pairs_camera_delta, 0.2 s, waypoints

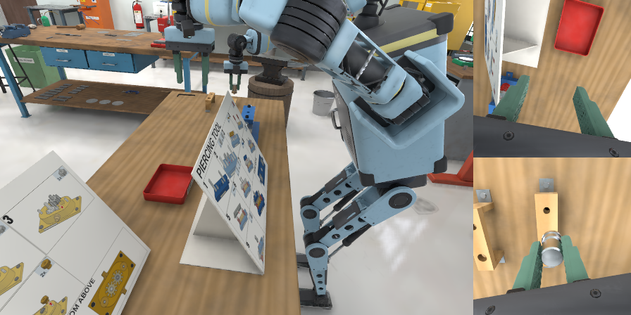R -10 -347 1291, -6 83 56, 99 -1 11, 24. L -115 -206 685, -4 83 56, -99 -10 7, 57. Base. Camera 1380, 5 -83 -56

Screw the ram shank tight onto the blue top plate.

R: position x=+8 y=+9 z=-48 rotation rx=+0.8 ry=-15.5 rz=-11.0 grip=-24 | L: position x=+0 y=+0 z=+0 | base forward=+0 left=+0 turn_left=+0.0
